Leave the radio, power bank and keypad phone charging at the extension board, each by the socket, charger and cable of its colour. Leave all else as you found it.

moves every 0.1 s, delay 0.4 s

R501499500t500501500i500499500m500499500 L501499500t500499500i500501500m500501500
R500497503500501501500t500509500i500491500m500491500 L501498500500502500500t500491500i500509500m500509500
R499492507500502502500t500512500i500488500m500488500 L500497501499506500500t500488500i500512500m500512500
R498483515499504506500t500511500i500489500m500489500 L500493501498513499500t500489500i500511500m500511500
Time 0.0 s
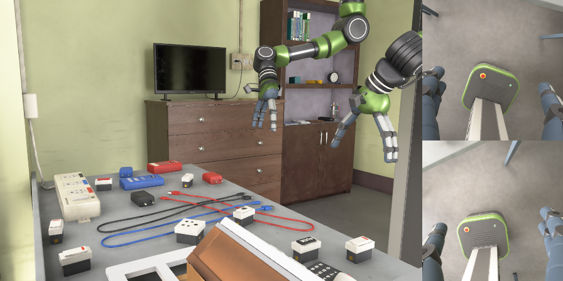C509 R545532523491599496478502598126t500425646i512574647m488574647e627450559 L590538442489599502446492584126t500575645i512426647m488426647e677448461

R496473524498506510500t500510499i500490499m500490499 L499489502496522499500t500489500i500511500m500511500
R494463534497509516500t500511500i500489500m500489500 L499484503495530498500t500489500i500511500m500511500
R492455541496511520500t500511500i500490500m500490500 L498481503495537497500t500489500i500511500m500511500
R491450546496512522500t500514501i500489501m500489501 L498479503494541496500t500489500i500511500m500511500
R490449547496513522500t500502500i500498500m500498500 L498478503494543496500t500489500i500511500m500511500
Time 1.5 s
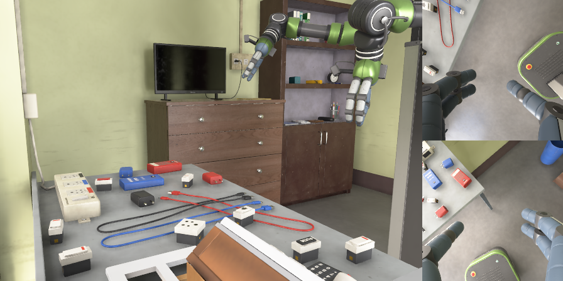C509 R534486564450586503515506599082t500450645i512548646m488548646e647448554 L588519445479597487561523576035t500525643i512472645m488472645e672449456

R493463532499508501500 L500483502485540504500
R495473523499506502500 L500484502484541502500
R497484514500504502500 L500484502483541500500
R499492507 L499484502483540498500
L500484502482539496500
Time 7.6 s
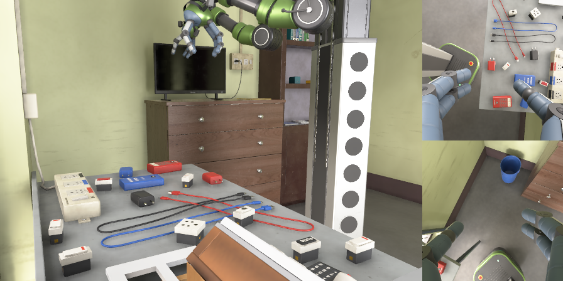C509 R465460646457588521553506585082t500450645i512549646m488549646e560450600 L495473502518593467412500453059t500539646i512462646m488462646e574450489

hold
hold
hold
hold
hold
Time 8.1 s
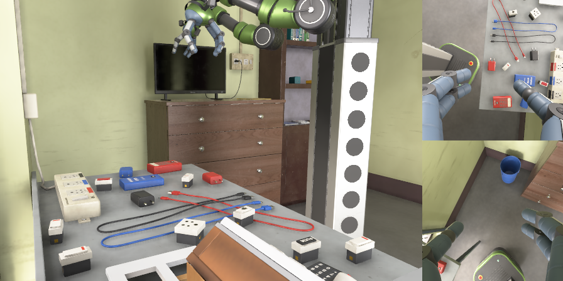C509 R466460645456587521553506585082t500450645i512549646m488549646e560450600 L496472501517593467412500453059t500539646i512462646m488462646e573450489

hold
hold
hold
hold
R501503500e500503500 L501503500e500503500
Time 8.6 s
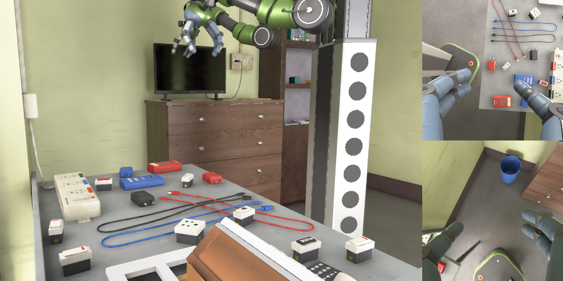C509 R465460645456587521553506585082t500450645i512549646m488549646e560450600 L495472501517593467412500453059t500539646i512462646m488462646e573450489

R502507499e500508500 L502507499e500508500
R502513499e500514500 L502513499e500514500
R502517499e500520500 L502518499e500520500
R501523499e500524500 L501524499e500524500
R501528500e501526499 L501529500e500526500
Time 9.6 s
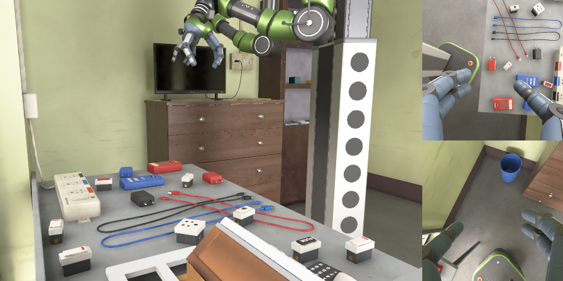C509 R465470645456587521553506585082t500450645i512549646m488549646e560458600 L495483501518593467412500453059t500539646i512462646m488462646e573458489

R501524499e500526500 L501525500e500526500
R501524500e499526501 L501524500e499526500
R501525500e500526500 L501526500e500526500
R501525500e500526500 L501525499e500526500
R501524499e500526500 L501525499e500526500
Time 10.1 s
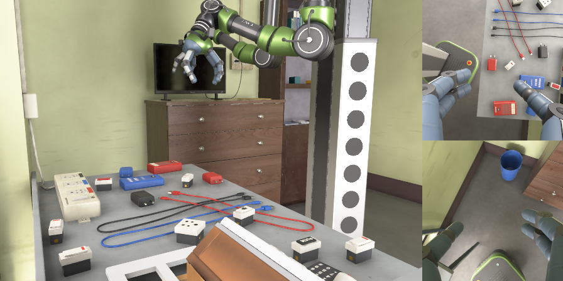C509 R465482645456587521553506585082t500450645i512549646m488549646e560469600 L495495501518593467412500453059t500539646i512462646m488462646e573469489

R501525499e500526500 L501525499e500526500
R501524499e500526500 L501525500e499526500
R501526499e500526500 L501526500e500526500
R501525500e500526500 L501525500e499526500
R501525500e500526500 L501525499e500526500
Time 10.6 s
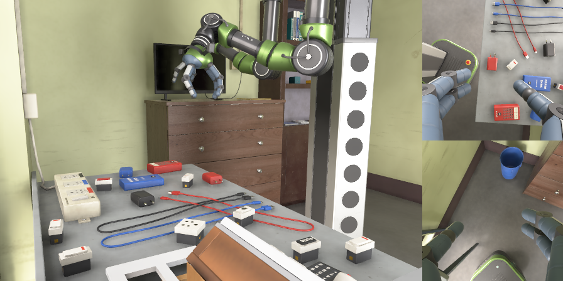C509 R465492646456587521553506585082t500450645i512549646m488549646e560480600 L495505501517593467412500453059t500539646i512462646m488462646e573480489

R501525500e500526500 L501525499e500526500
R501525499e500526500 L501526499e500526500
R501525499e500526500 L501525500e500526500
R501525499e500526500 L501526500e500526500
R501525500e500526500 L501525500e500526500
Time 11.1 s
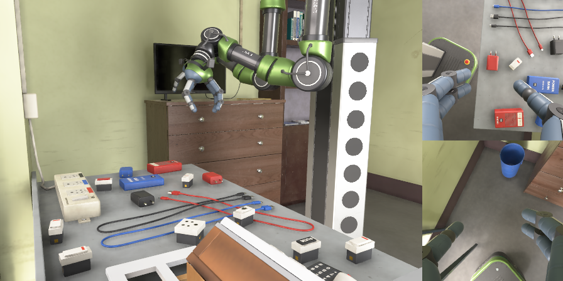C509 R465504645456587521553506585082t500450645i512549646m488549646e560491600 L495517501517593467412500453059t500539646i512462646m488462646e573491489

R501524500e499526501 L501524500e499526500
R501524500e499526501 L501524499e499526500
R501524499e499526500 L501524499e499526500
R501522499e499526501 L501523499e499526501
R501518499e498525502 L501519500e498525501
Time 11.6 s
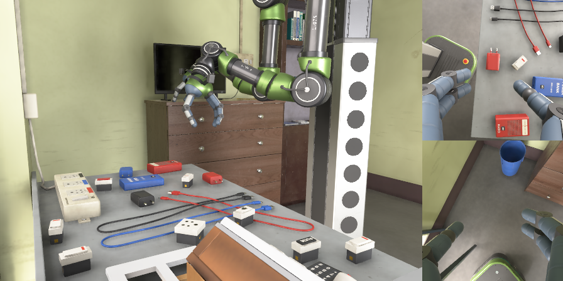C509 R465516645456587521553506585082t500450645i512549646m488549646e560502600 L495528501517593467412500453059t500539646i512462646m488462646e573502489

R501512500e498519502 L501513500e498519501
R501507500e499511501 L501507500e499511501
hold
hold
L501501499
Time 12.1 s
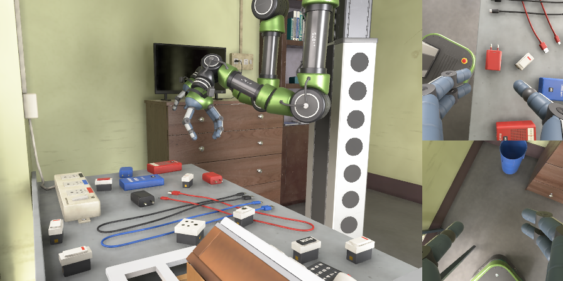C509 R465525645456587521553506585082t500450645i512549646m488549646e560513600 L495538501517593467412500453059t500539646i512462646m488462646e573513489

hold
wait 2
L500503500
L500507501
L500512501
L500515500
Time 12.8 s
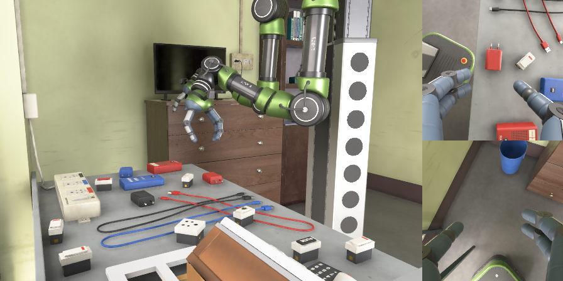C509 R465526645456587521553506585082t500450645i512549646m488549646e560516600 L495539501517593467412500453059t500539646i512462646m488462646e573516489

L500516499
L501513498
L501508498
L501504499
hold
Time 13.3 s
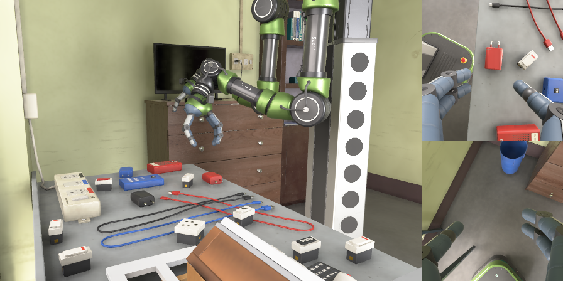C509 R465526645456587521553506585082t500450645i512549646m488549646e560516600 L495543502518593467412500453059t500539646i512462646m488462646e573516489

hold
hold
L502504497
L503510494
L506520490
L508528486
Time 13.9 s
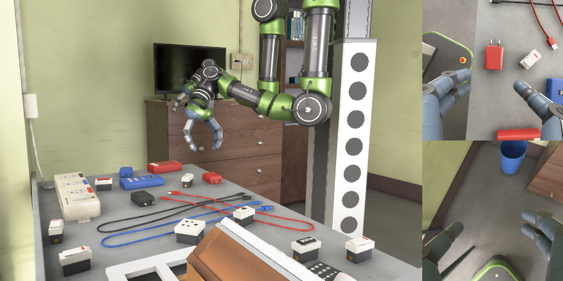C509 R465526645456587521553506585082t500450645i512549646m488549646e560516600 L495546501517593467412500453059t500539646i512462646m488462646e574516488

L509533483
L509535482499500500500
L508533485
L508529488
L505522491
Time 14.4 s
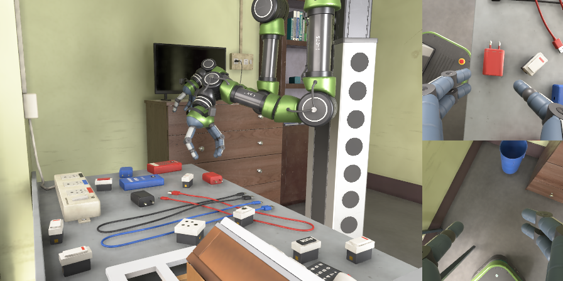C509 R465526645456587521553506585082t500450645i512549646m488549646e560516600 L497553498518593467412500453059t500539646i512462646m488462646e578516487

L504516494
L503511497
L502507498
hold
hold
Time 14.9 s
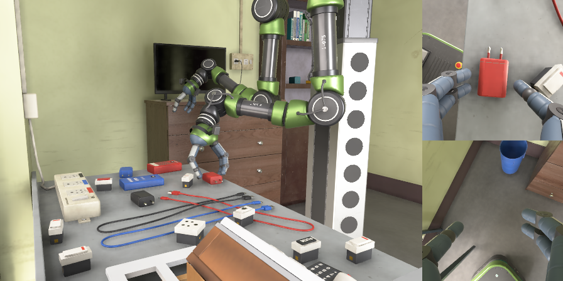C509 R465526645456587521553506585082t500450645i512549646m488549646e560516600 L500566492518592466412500453059t500539646i512462646m488462646e584516484

hold
L501500499m500500502
L501498499
L501497499
hold
hold
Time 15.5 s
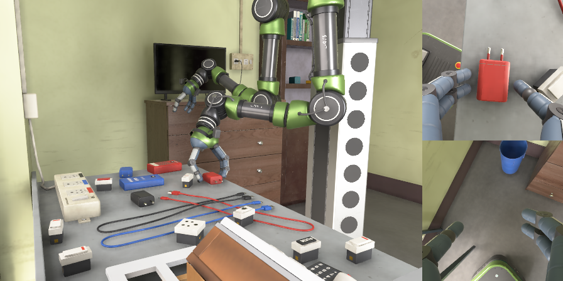C509 R465526646456587521553506585082t500450645i512549646m488549646e560516600 L500567492518593467412501453059t500539646i512462646m488462645e584515484

L501499500
Lm500500499
hold
hold
hold
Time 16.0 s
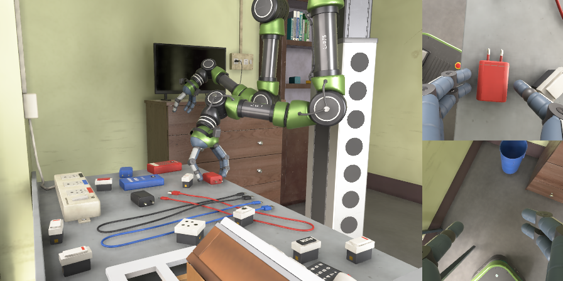C509 R465526645456587521553506585082t500450645i512549646m488549646e560516600 L500567492518593466412500453059t500539646i512462646m488462647e584515484

L500499500
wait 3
Lt500491500i500508500m500508500
Lt500488500i500512500m500512500
Lt500488500i500512500m500512500
Lt500494499i500504500m500504500
Lt500479493i500515496m500515496
Lt500463481i500529489m500529489
Lt500456472i500538483m500538483
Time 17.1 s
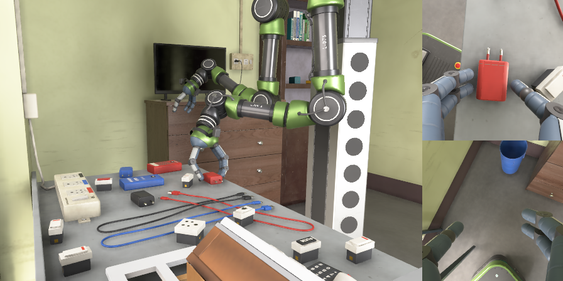C509 R465526645456587521553506585082t500450645i512549646m488549646e560516600 L500566492518592466412500453047t500532646i512468647m488468646e584515484

Lt500458474
L501498500i500540482m500540482
L501495500
L501490500
L501485500
